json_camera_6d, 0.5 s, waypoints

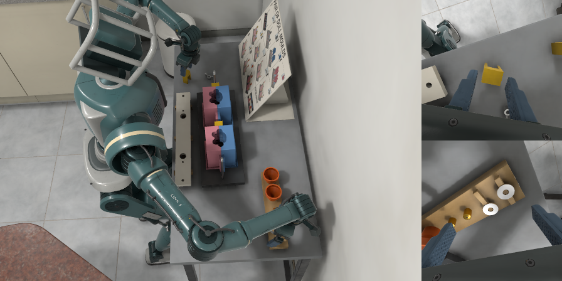R 209 279 1377, -24 44 86, -31 81 -50, 110. L -101 -293 1755, -14 45 88, 48 -75 46, 41. Base. Camera 1378, -5 -55 -84
{"right": {"position": [0.209, 0.279, 1.377], "rotation": [0.919, 0.390, 0.058, -0.311, 0.807, -0.502], "gripper": 0.110}, "left": {"position": [-0.101, -0.293, 1.755], "rotation": [-0.866, -0.487, 0.117, 0.482, -0.747, 0.458], "gripper": 0.041}, "base": [0.000, 0.000, 0.000]}

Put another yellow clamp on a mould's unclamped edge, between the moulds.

{"right": {"position": [0.209, 0.279, 1.377], "rotation": [0.919, 0.390, 0.058, -0.311, 0.807, -0.502], "gripper": 0.110}, "left": {"position": [-0.099, -0.278, 1.778], "rotation": [-0.864, -0.490, 0.120, 0.486, -0.746, 0.455], "gripper": 0.041}, "base": [0.000, 0.001, -0.001]}
